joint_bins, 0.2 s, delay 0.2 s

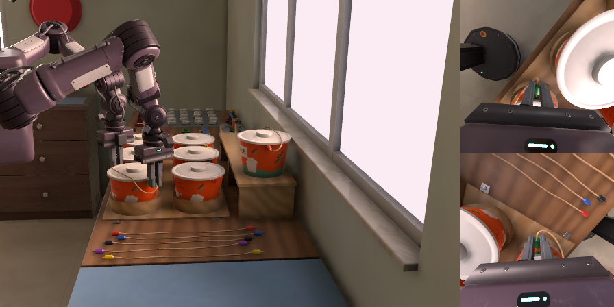R joints 117 15 -129 101 -55 20 72, 471 -67 120, 0 0 -100, -98 -20 0, 12. L joints 116 36 -125 115 -64 10 87, 428 156 120, 0 0 -100, 98 20 0, 12. Torso joints 703. Base. Camera -90 -1449 644, 49 83 -28, 86 -51 2

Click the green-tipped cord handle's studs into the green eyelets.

127 126 129 127 128 128 130 17 127 126 129 127 128 128 129 19 128 128 128 128
